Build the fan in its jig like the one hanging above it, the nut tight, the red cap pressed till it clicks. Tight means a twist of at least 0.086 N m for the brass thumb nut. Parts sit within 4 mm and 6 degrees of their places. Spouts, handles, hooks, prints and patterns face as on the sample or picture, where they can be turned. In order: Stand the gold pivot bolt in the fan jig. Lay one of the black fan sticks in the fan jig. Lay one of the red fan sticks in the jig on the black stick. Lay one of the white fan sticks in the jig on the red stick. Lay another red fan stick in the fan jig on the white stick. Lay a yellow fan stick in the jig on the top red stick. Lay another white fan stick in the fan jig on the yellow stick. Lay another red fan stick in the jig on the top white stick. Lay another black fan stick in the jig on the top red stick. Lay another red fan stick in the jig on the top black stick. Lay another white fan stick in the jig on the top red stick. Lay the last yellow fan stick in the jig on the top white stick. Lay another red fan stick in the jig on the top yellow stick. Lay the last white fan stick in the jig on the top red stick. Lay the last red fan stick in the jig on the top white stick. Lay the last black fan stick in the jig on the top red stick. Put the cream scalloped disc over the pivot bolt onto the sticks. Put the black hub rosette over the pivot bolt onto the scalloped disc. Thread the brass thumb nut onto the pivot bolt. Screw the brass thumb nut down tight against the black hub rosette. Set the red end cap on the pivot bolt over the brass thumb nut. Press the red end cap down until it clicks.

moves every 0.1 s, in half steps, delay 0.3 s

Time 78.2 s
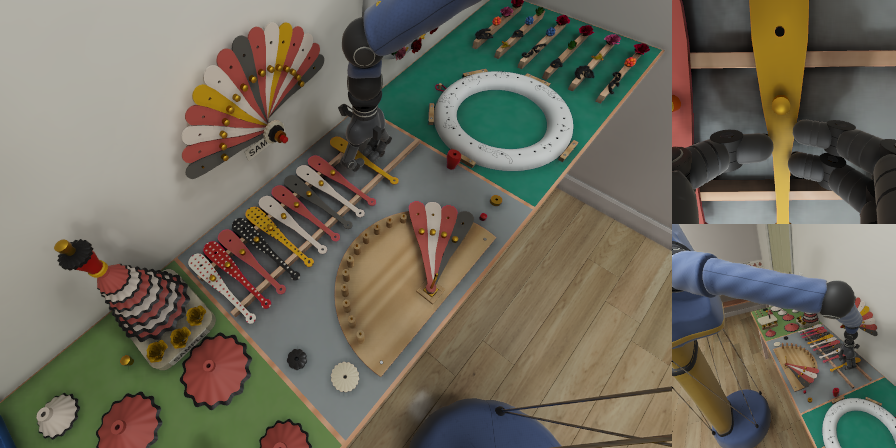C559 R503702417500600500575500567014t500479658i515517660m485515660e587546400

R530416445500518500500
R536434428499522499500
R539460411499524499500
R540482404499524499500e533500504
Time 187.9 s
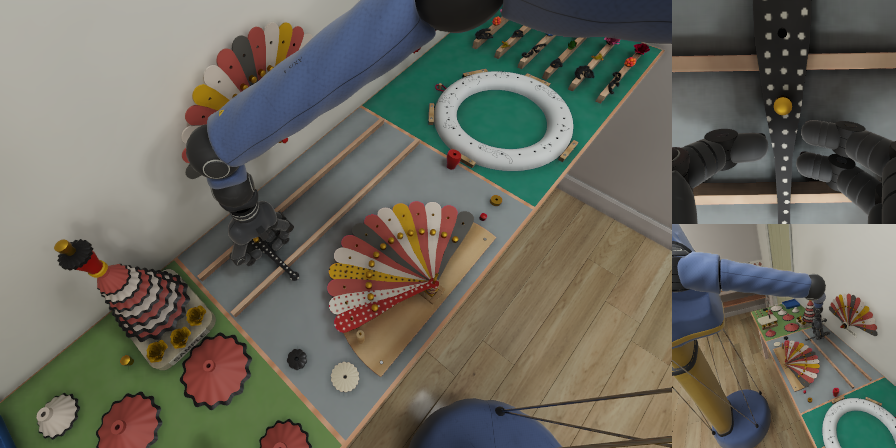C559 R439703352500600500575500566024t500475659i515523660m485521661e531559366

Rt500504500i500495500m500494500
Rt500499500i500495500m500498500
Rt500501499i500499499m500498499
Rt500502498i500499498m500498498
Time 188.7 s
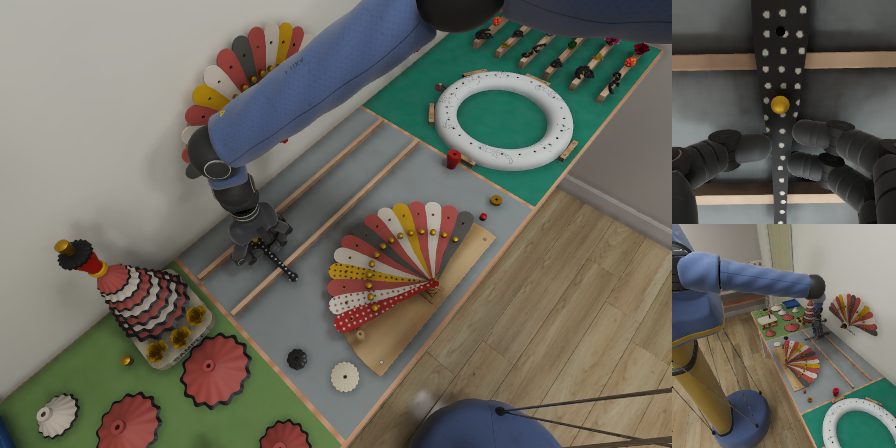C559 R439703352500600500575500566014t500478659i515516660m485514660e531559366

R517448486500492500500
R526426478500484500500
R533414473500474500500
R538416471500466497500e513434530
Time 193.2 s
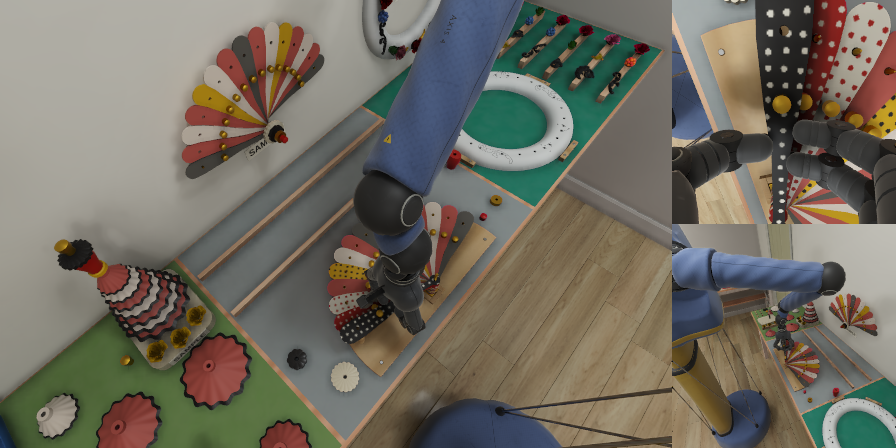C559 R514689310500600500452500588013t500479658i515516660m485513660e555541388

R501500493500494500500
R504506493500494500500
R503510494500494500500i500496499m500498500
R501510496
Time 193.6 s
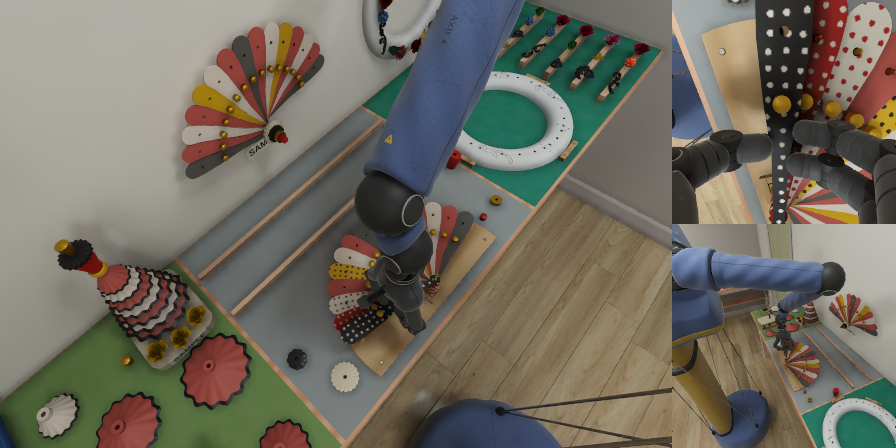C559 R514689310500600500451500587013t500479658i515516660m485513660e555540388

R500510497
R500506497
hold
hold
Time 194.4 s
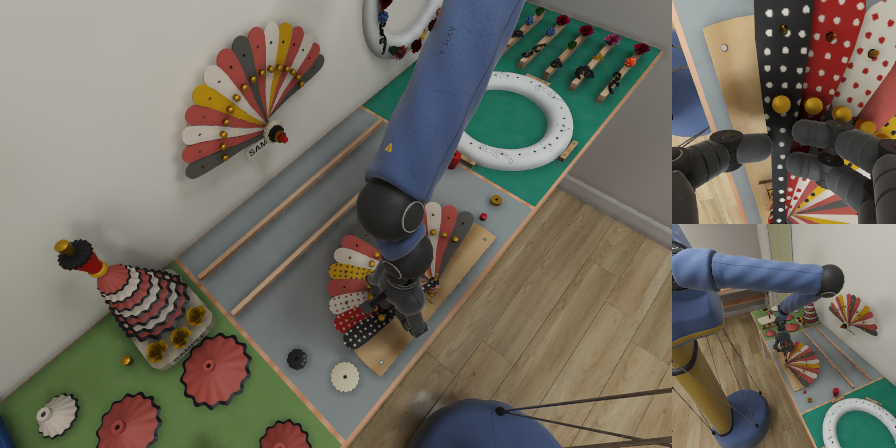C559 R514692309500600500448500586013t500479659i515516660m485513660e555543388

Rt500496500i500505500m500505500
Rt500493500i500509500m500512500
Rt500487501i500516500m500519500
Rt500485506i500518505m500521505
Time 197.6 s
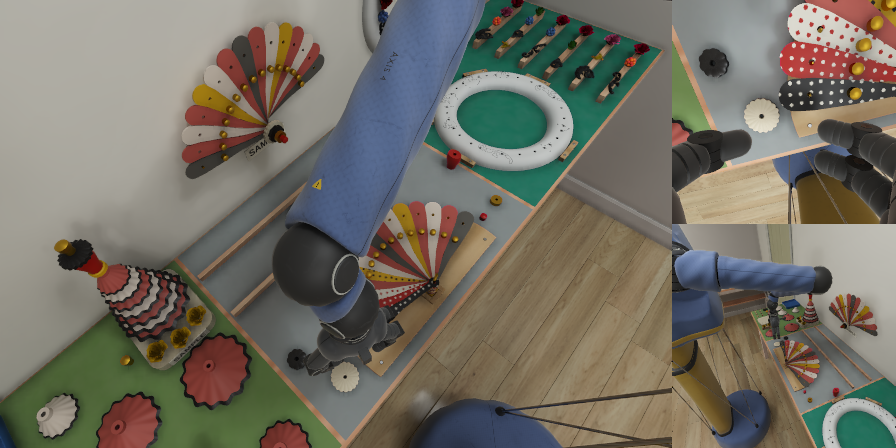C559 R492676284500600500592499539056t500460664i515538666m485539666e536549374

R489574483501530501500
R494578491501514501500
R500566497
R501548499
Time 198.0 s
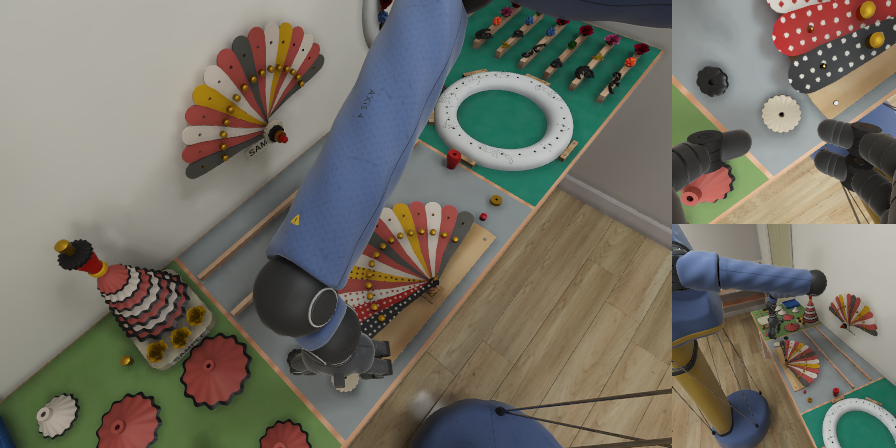C559 R487684278501600500600499502056t500460664i515538666m485539666e531554367

R501526499
hold
hold
hold
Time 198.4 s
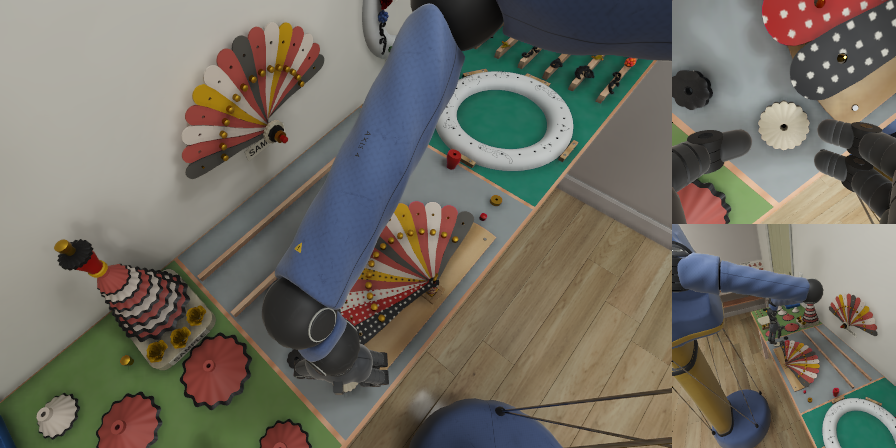C559 R486696278501600501600499498056t500460664i515538666m485539666e531564364

R500508497499500501500
R500518497
R500528497
R500528497
R500526497
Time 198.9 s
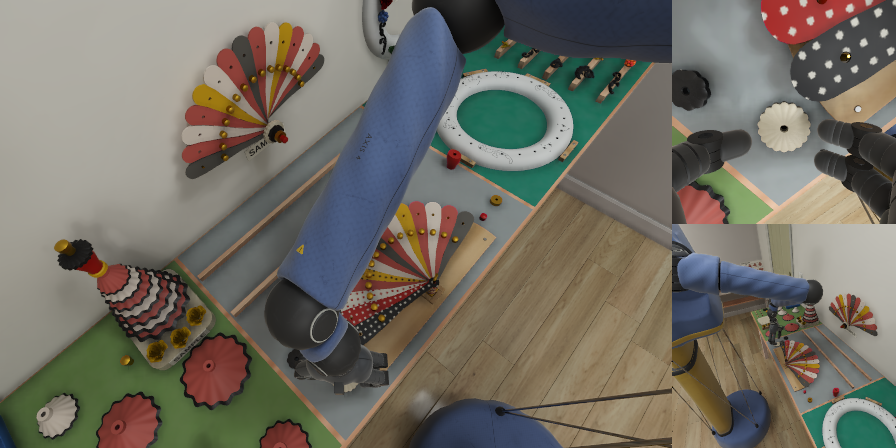C559 R486697278500600500600500498056t500460664i515538666m485539666e532566364

R500520497
R500510497
hold
hold
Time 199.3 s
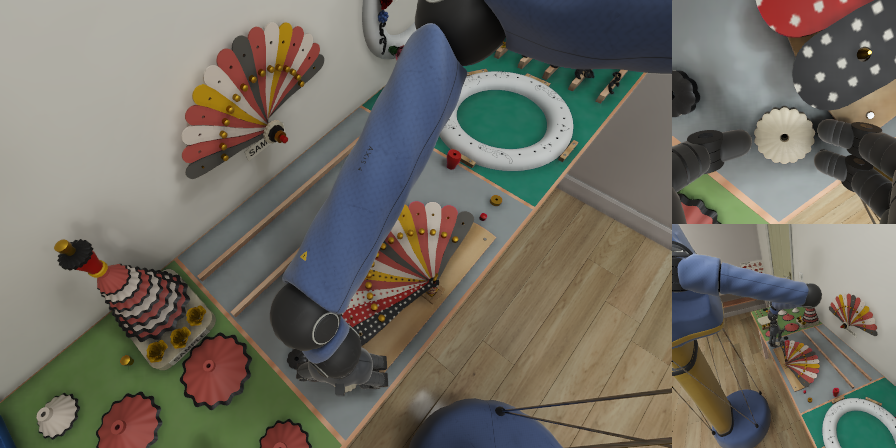C559 R486703278500600500600500499056t500460664i515538666m485539666e533570363

R501500499t500502498i500496495m500495494
R501502499t500505495i500495495
Ri500495495m500495495
Ri500496498m500496498
Rt500499502i500501500m500495500
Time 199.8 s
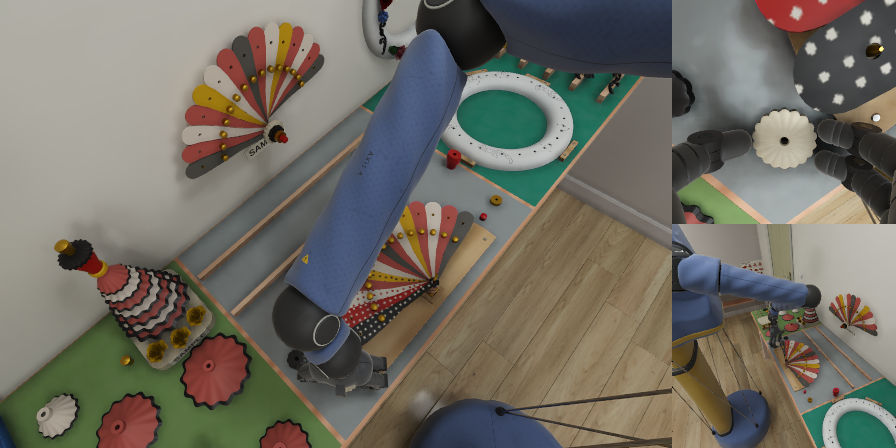C559 R486705278500600500600500499054t500461663i515537665m485538665e534571363

Rt500497504i500499500m500499500
R499498499t500500503i500498499m500499499
Rt500503501i500497499m500498499
hold
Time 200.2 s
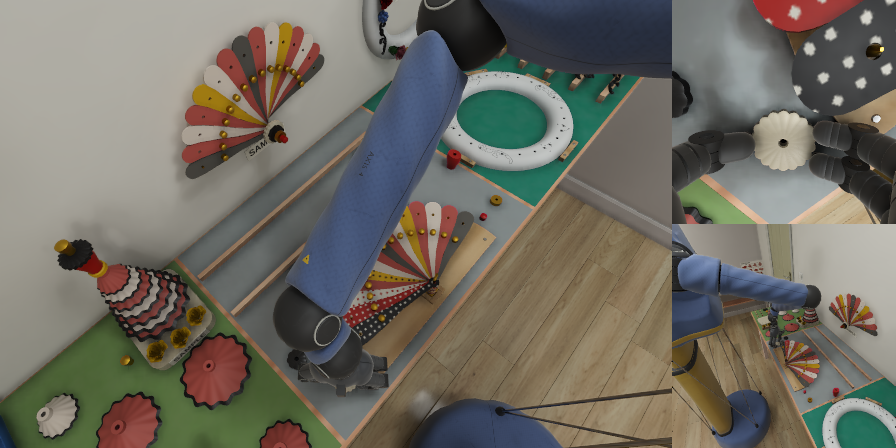C559 R487705278500600500600500498047t500464660i515533660m485533660e534571363

R500500497t500505497i500496499m500497499
R500498497
R500486497
R500470497m500496499
R500446497
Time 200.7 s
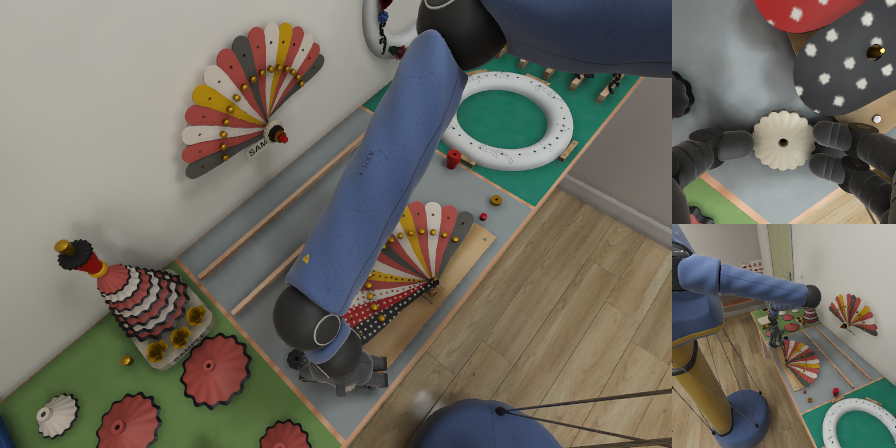C559 R486705278500600500600500498048t500463662i515533660m485533660e534571363

R501426496500500500500e493452518
R500410497e491442520
R503400500500498500500e493436521
R520406511500490500500e508438531
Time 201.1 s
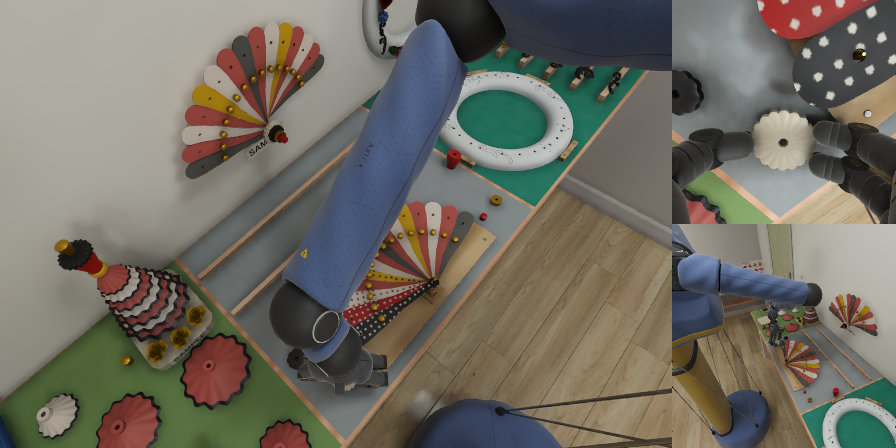C559 R486700278500600500600500498047t500463661i515533660m485533660e533567364

R542422526500480500500e527440544
R563450541500470500500
R576476551499464499500
R583494556499462499500
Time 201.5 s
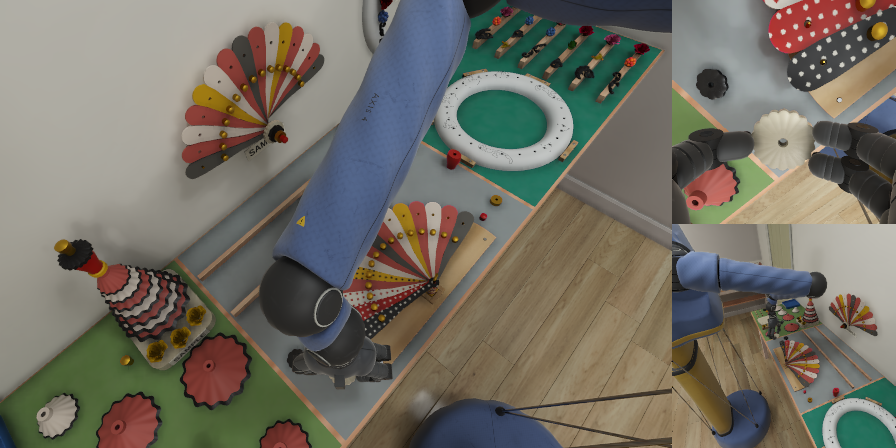C559 R488681279499600500600501501047t500463661i515533660m485533660e533555369

R583498556500460500500
R585500554501460499500
R582498554501460499500e585478554
R582500554500462500500e593480551
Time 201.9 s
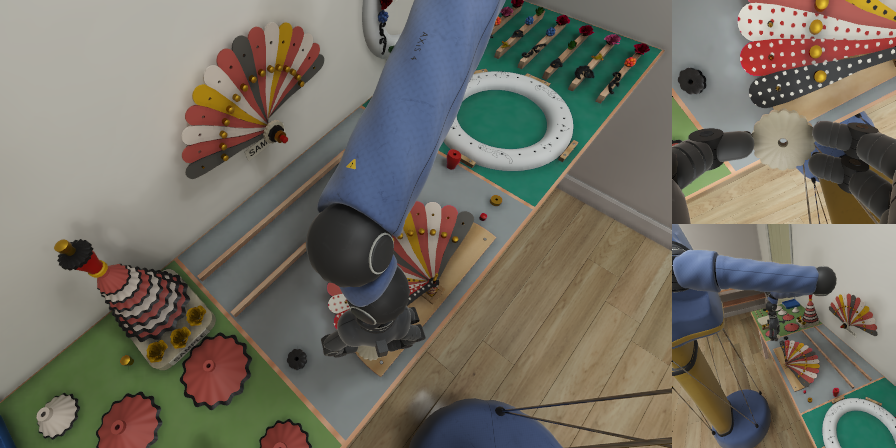C559 R503674289498600499597502525047t500463661i515533660m485533660e545547381

R580498556500460500500e602480552
R582498554500462500500e607482549
R582498554500462500500e611482545
R577504550500464500500e611488539
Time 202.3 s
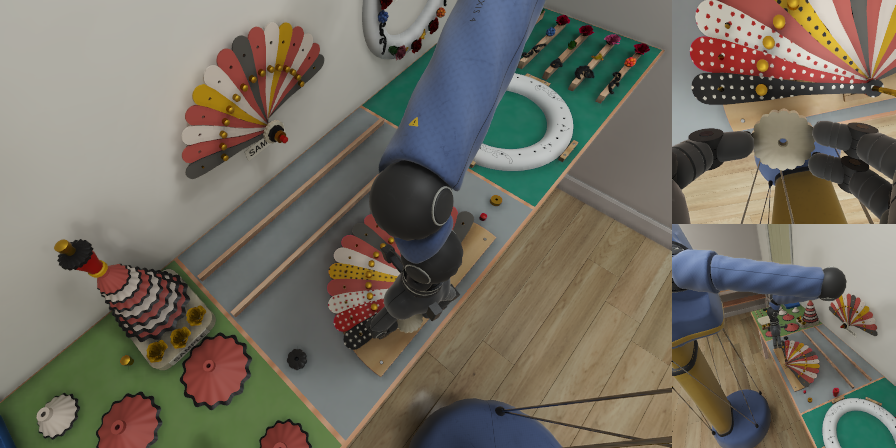C559 R520674301498600498585503552047t500463661i515533660m485533660e563543392

R569506544500468500500e603490530
R545512529500478500500e573500517
R524516516501488499500e544508510
R507512504e520506506
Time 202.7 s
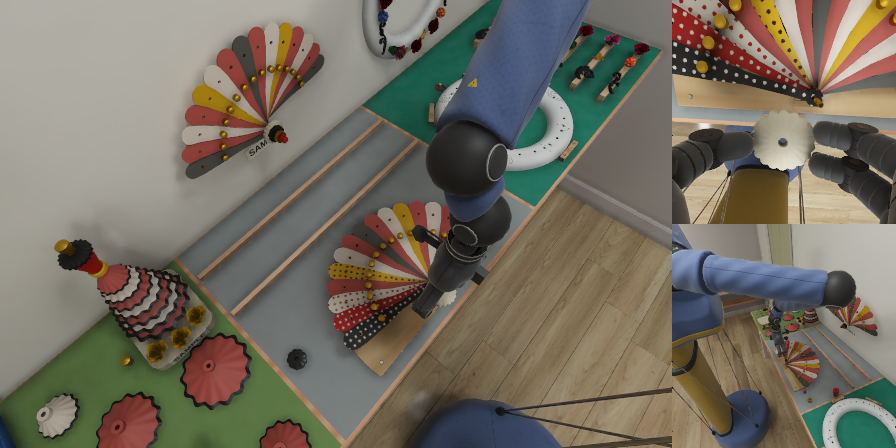C559 R537674312498600497568503573047t500463661i515533660m485533660e585540400

Re510500504
R500498497
hold
R499498499
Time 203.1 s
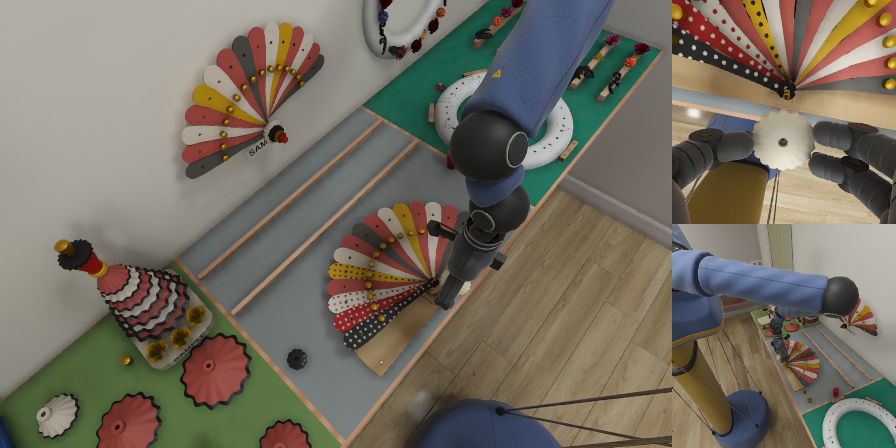C559 R544678317498600497559503580047t500463661i515533660m485533660e594541402

R487500507
R474500517
R466500522
R466500520
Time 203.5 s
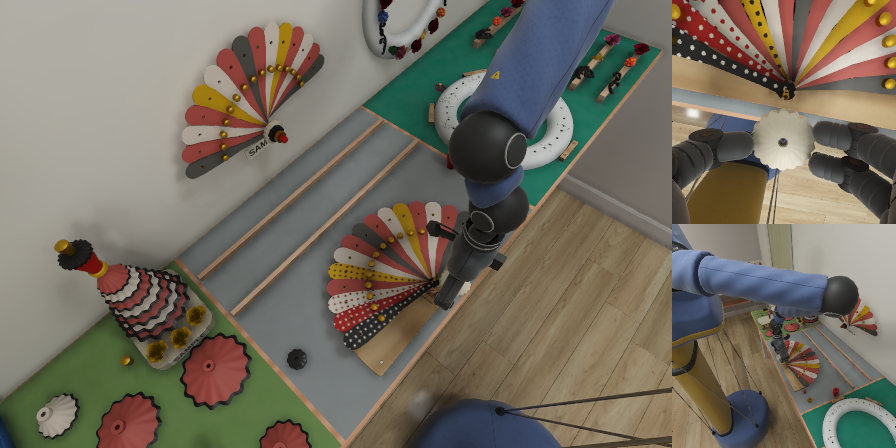C559 R544678317498600497560503580047t500463661i515533660m485533660e594541402

R477500514
R489500506500498503500
R496506501t500505498i500497500m500497500
R499512499
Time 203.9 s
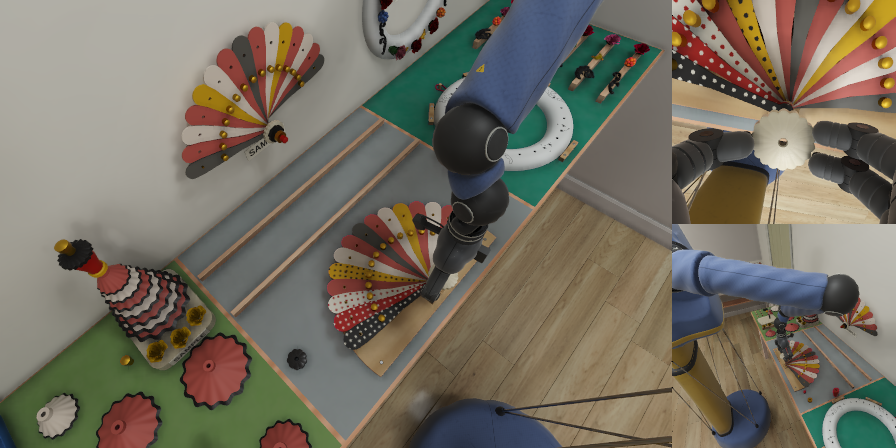C559 R538678322498600497560503580047t500463661i515533660m485533660e593540402

R500518497e497506497
R500522497e499512496
R500530497
R500538497
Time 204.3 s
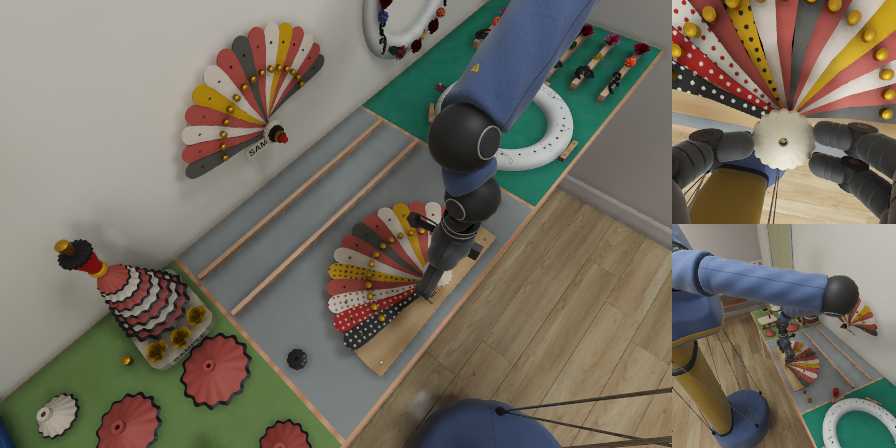C559 R536680323497600497559504581047t500463661i515533661m485533661e593541402

R500534497
R501526496
R500512497
hold
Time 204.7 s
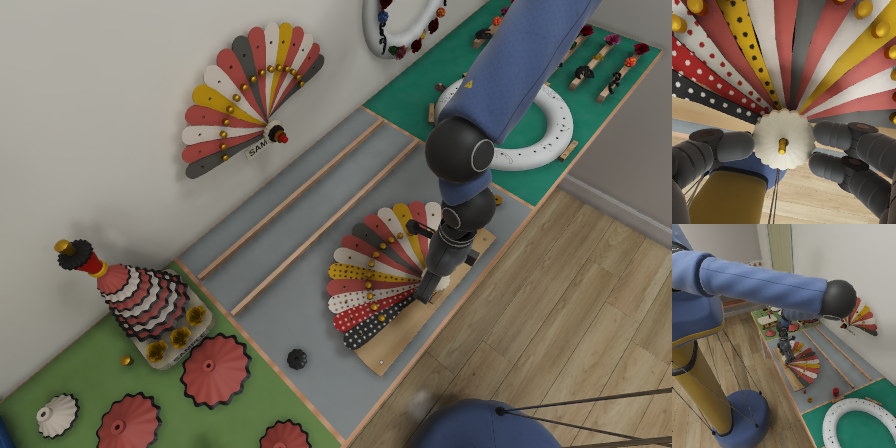C559 R536687323497600497559504581047t500463661i515533661m485533661e593545401

hold
Rt500503499m500498499
Rt500501500i500499500m500499500
Rt500499500i500501501m500501501
Rt500498503i500502504m500502504
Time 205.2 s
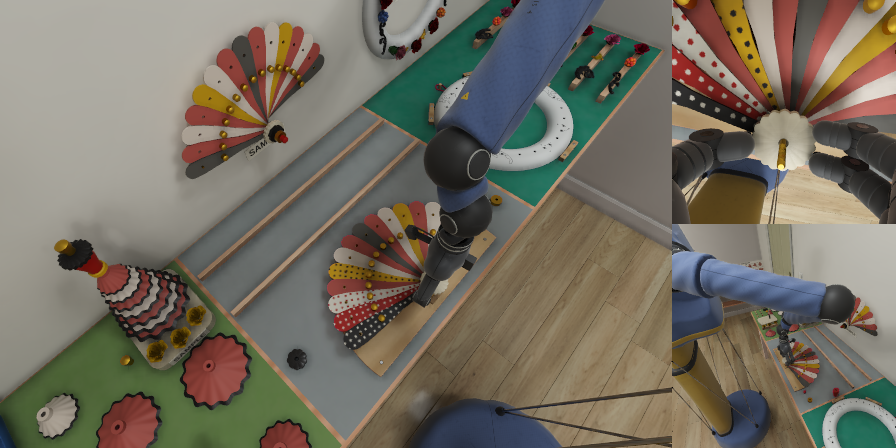C559 R536690323497600497559504581047t500463661i515533661m485533661e593547401

Rt500496506i500503506m500503506
Ri500503505m500503505
hold
Rt500496503
Rt500497501
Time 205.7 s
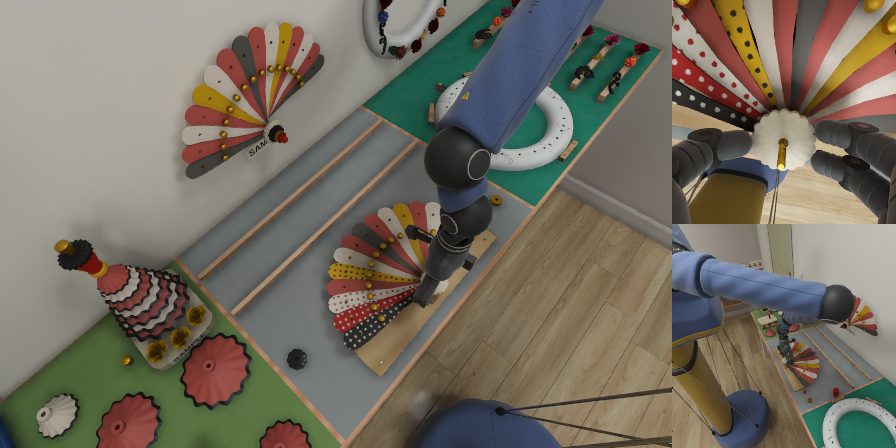C559 R536690323497600497559504581053t500461664i515536666m485536666e593547401

R500496497t500497500
R500492497t500498499
R499486499
R499484499501500499500t500501500i500501500m500501500
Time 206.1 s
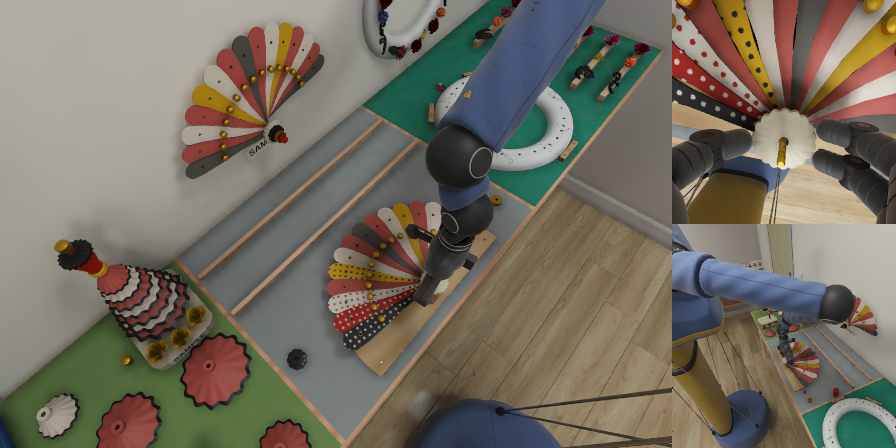C559 R536690323497600497559505581054t500460666i515537667m485537667e593547401

R500488497t500500501
Ri500502500m500502500
hold
hold
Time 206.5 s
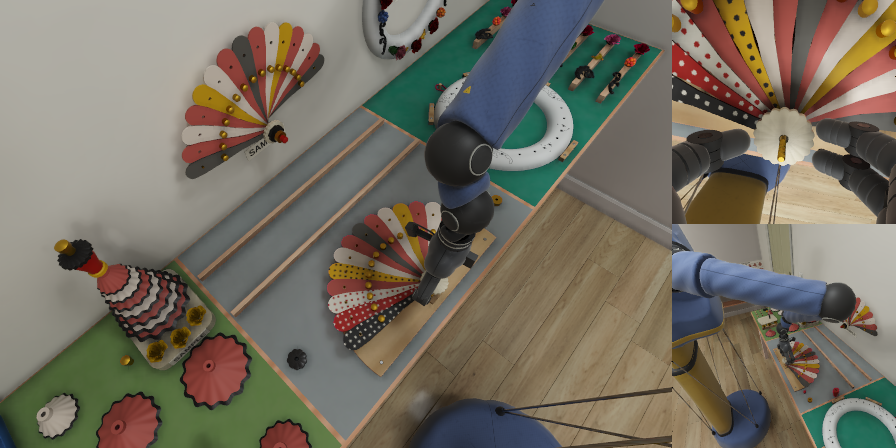C559 R536688323497600497559504581056t500459665i515537667m485537667e593546401

R500484497t500505494i500496493m500496493
R500466497t500506493
R497440497i500496494m500496494
R490424493t500502497i500496498m500496498e493446507
R458434477501496499500e451456495
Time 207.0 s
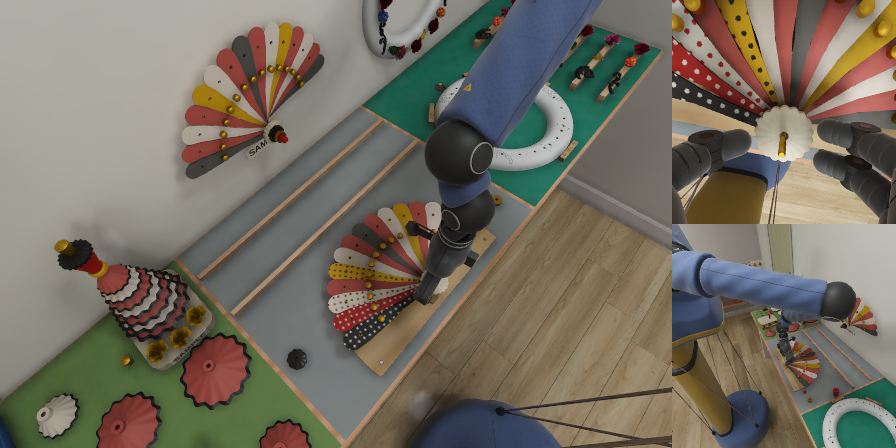C559 R536686323497600497559504581052t500461663i515536664m485536664e593545401

R424458460501492499500t500501500e408474478
R401482448501490499500t500502500
R396492448501488499500t500499501i500499499m500499499
R397498447501488499500t500504499i500495498m500495498
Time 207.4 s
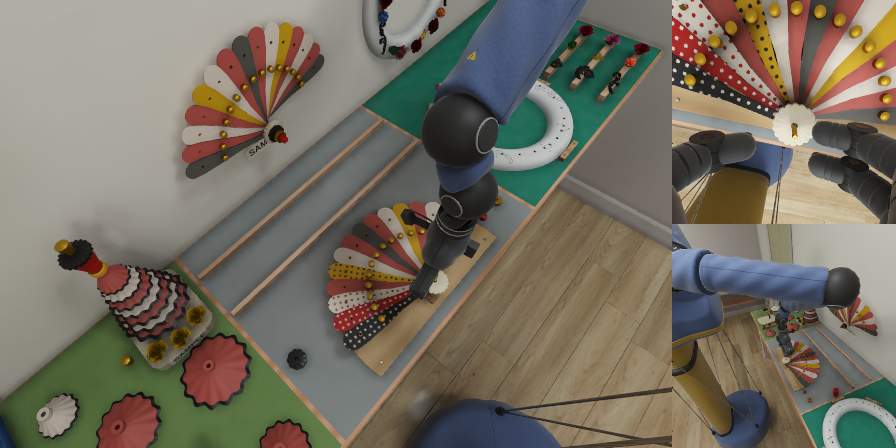C559 R531673320497600498558504582045t500465658i515532660m485532660e589536402

R397498447501488499500i500499500m500499500e393502448
R399498446501490499500t500502500i500501501m500501501
R396496446501490501500i500502501m500502501
R397498447501488501500
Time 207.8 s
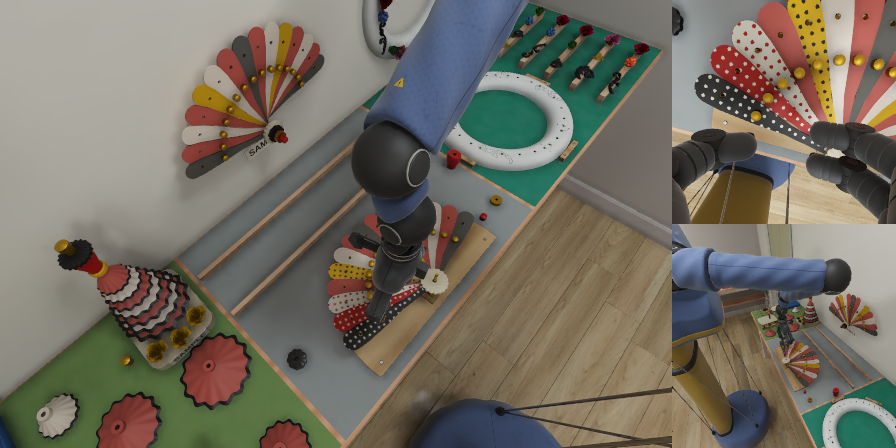C559 R509672310499600498551502586040t500467659i515529659m485529659e564536394

R397496447501488501500
R396496446501488499500
R398502448501490499500e418504432
R407516451501490501500e428512433
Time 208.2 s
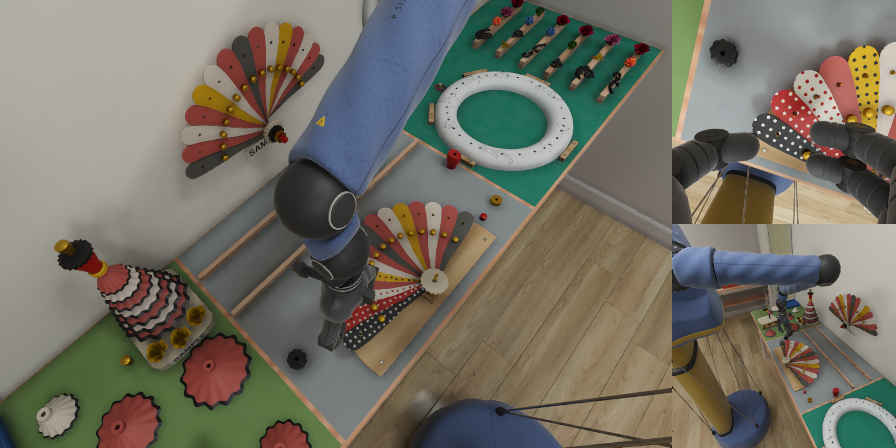C559 R487672300500600499543501590040t500468659i515531660m485531660e543536382

R420534458501490501500
R446558471
R473576484
R493584496
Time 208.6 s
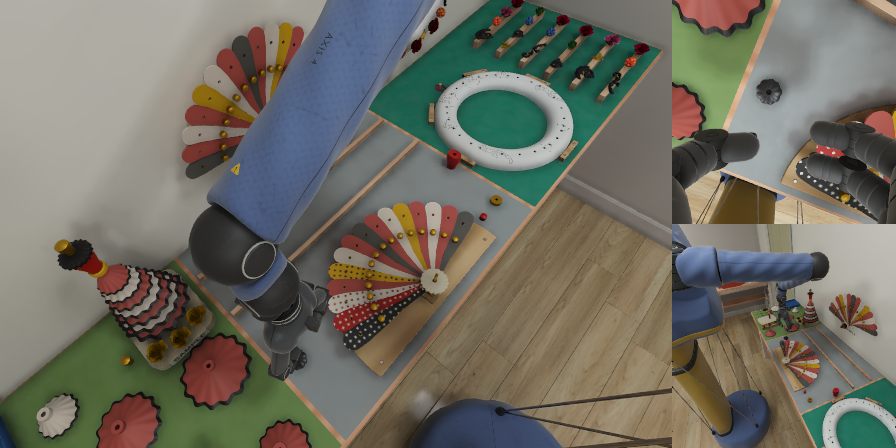C559 R467674290501600500536500593040t500468659i515531660m485531660e526537368

R501578499
R501560499
R501538499501498501500
R501520499
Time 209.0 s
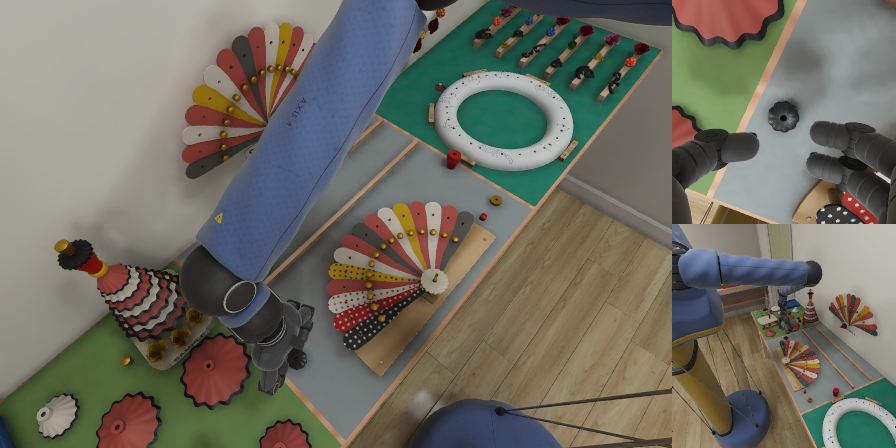C559 R461690287501600500535500594040t500468659i515531660m485531660e520547359

hold
hold
hold
hold
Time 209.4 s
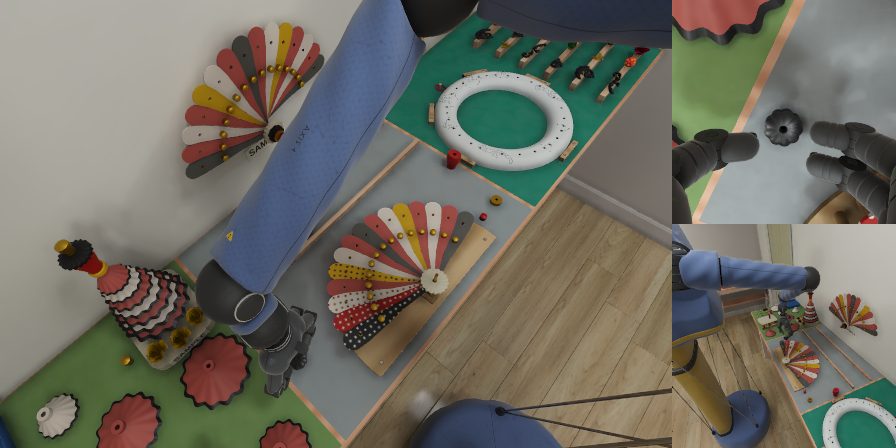C559 R461698287501600500534500594040t500468659i515531660m485531660e520554357

R500508497
R500520494
R500530494
R500532497500500503500
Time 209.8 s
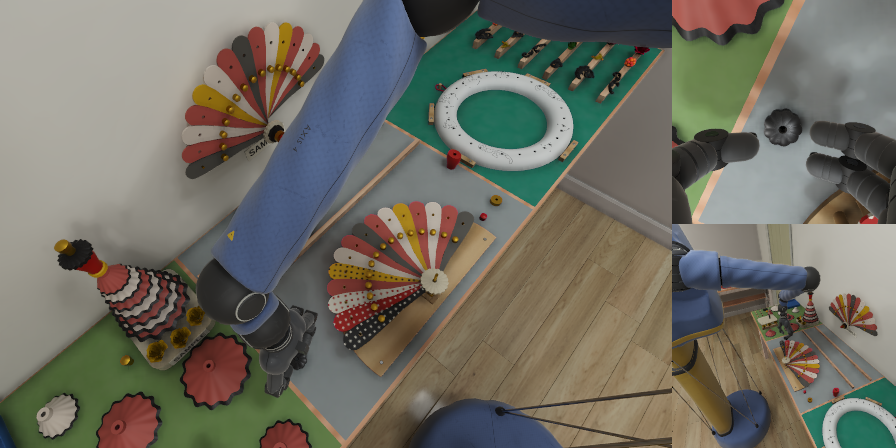C559 R461697287500600500534500594040t500468659i515531660m485531660e520554357

R501530499
R503522497
R500510497
hold
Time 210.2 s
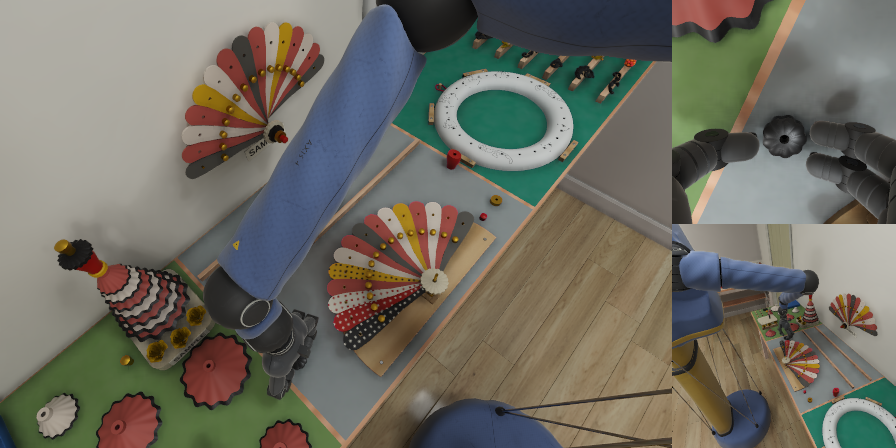C559 R461704287500600500534500594040t500468659i515531660m485531660e520558356

hold
hold
Rt500506500i500495500m500495500
hold
Ri500495500m500495500
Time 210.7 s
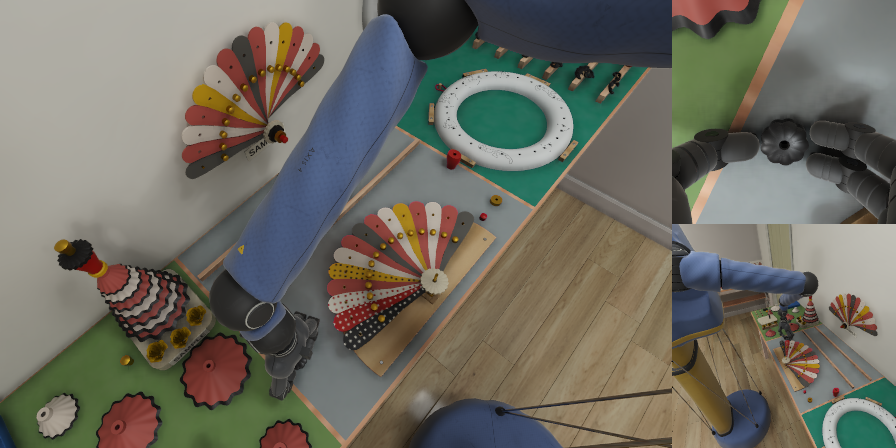C559 R461706287499600500534500594040t500468659i515531660m485531660e521560355

Rt500503500i500495500m500495500
Rt500497500i500499500m500499500
Rt500499498i500499499m500499499
Rt500501498i500498499m500498499
Rt500504499i500497499m500497499
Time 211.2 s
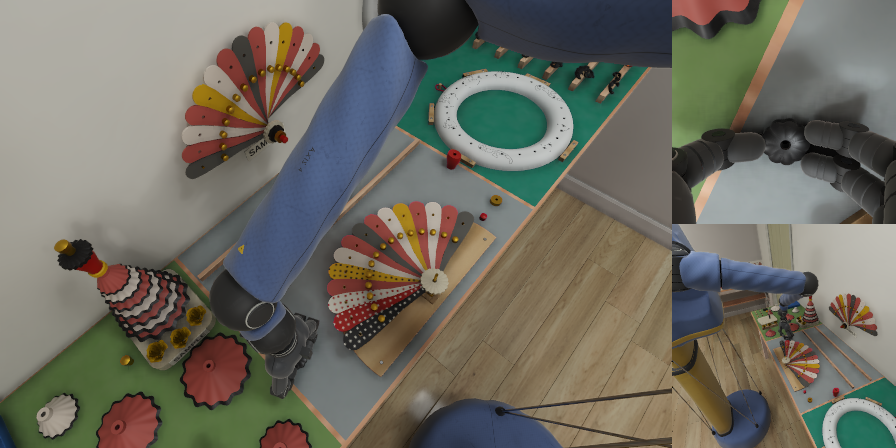C559 R461706287499600500534500594031t500472659i515526661m485525661e521560355

hold
Ri500497499m500497499
Rt500504499i500496499m500496499
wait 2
R500488497
R500470497
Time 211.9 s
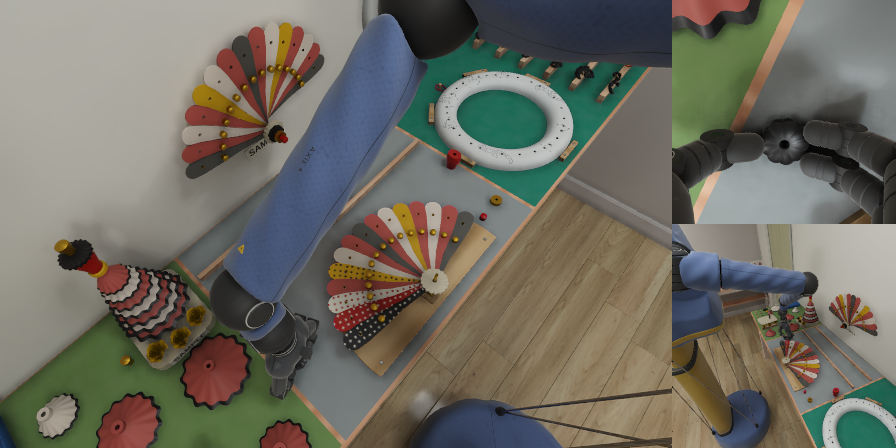C559 R461706287499600500534500594030t500472659i515525660m485525660e521560355

R500444497
R501422499
R501408499
R503402500
R523408506500498497500
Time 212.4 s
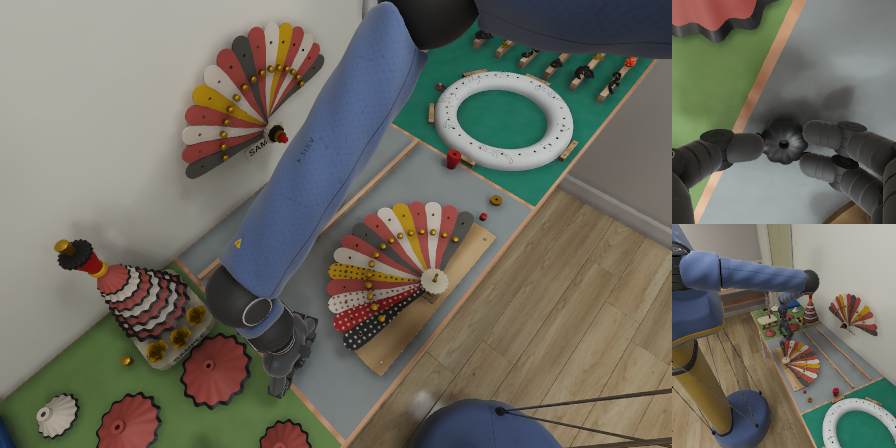C559 R461700287499600500534500594030t500472659i515525660m485525660e521556357

R545418517500496497500
R575446530501494499500
R596474540500492500500e560468564
R606492544499490499500e569480564
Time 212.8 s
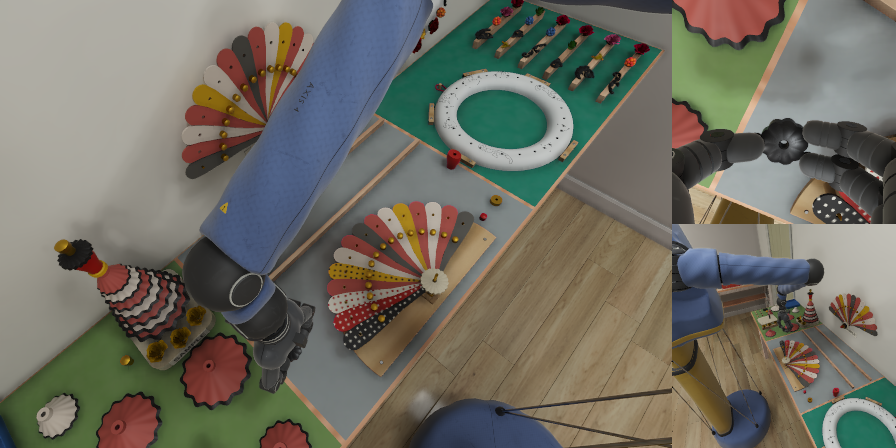C559 R463681287499600500534500594030t500472659i515525660m485525660e522544362

R606498544500490497500e575490564
R604500543500490497500e577498558
R606500542500490497500e582494560
R604498543499488499500e587492557
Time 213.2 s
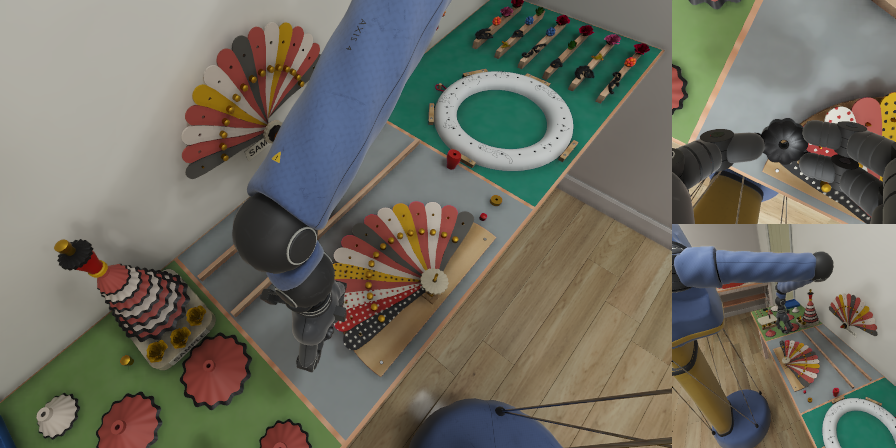C559 R481674295499600500528500596030t500472659i515525660m485525660e533536375

R604500543500488500500e590492554
R604498543500490500500e594494550
R604498543500490497500e597492550
R604498543500490497500e603492547
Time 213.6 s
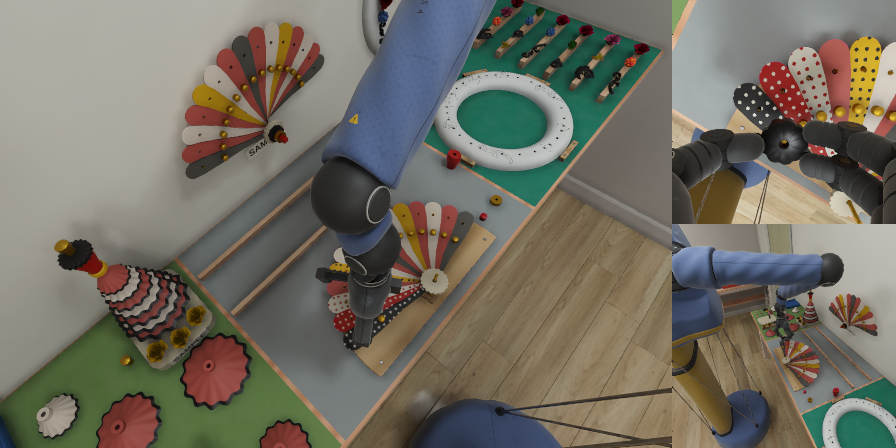C559 R503674305499600499521501598030t500472659i515525660m485525660e550535387

R604500543500490500500e610490543
R597504539500492500500
R585508534500492497500
R556514523e578520519
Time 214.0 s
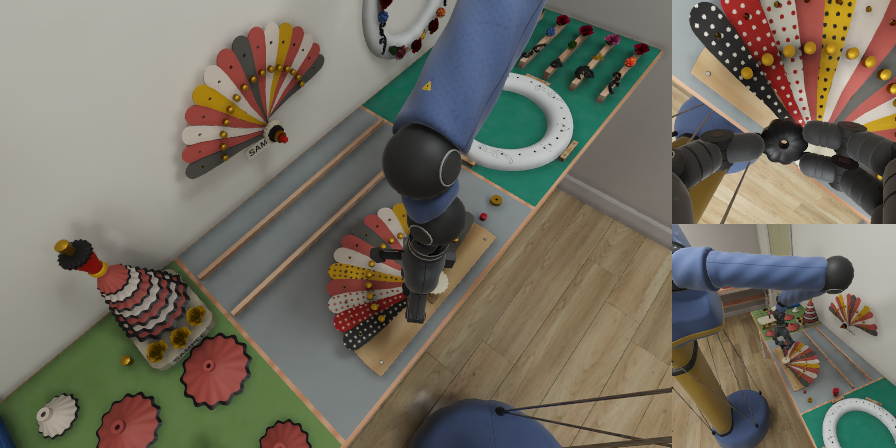C559 R525674314499600499513501599030t500472659i515525660m485525660e570533397

R530518510501498499500e554528512
R510514501e527522504
hold
hold
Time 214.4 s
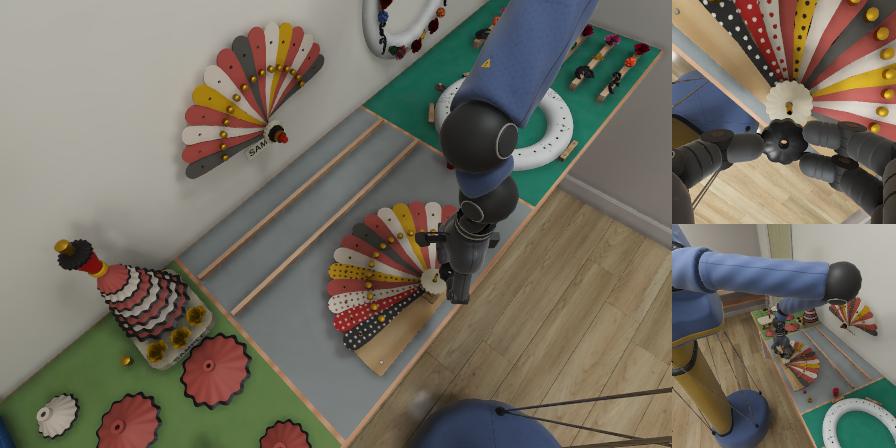C559 R542676321499600499508501600030t500472659i515525660m485525660e590534403

hold
R489498497e518516504
R476500498e520534500
R469502500500500500500
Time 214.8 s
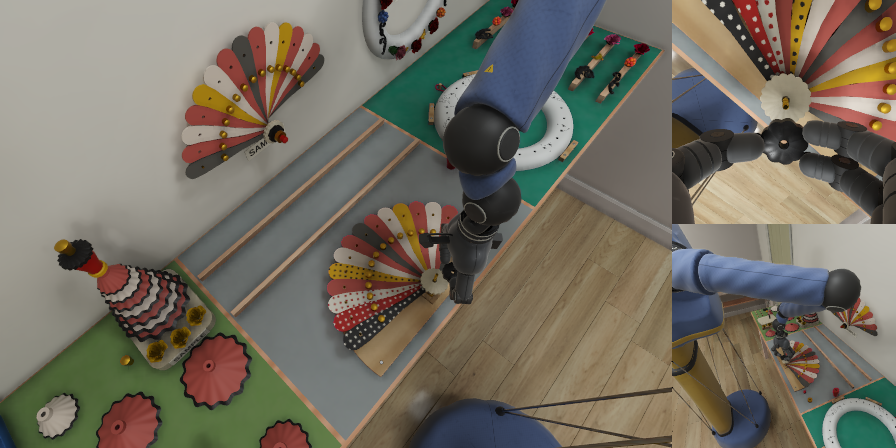C559 R543678322500600499508501600030t500472659i515525660m485525660e592536403

R467502501
R476500498
R487500496
R497506497
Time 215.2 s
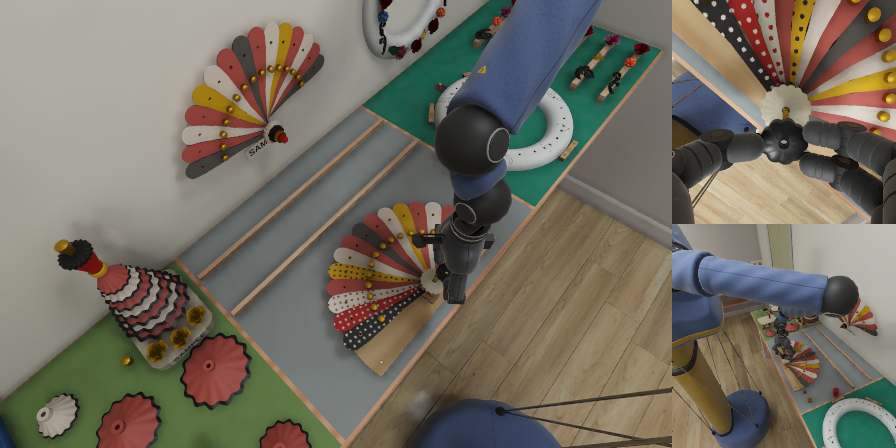C559 R540679322500600499508501600030t500472659i515525660m485525660e593541402

R501512499
R501516499
R500516497
R500524497
